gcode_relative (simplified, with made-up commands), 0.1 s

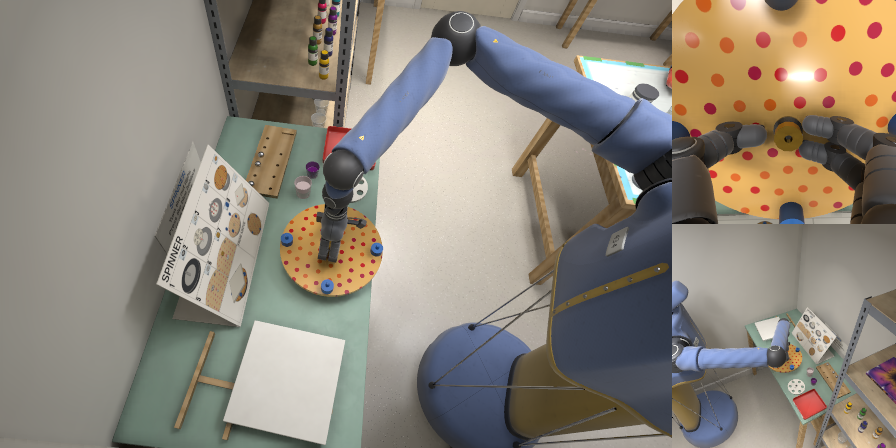R 759 5 65, 0 0 -100, -17 98 0, 36, tips 0 -30 159, 15 28 160, -15 28 160. Base. Camera 599 550 1114, 14 -50 -85, -93 -37 6

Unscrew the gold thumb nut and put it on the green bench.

G91 G1 X-0.8 Y0.8 Z0.6 A0.0 B0.1 C-10.4 S33.7
M100 (thumb) 0.0 0.0 -1.0
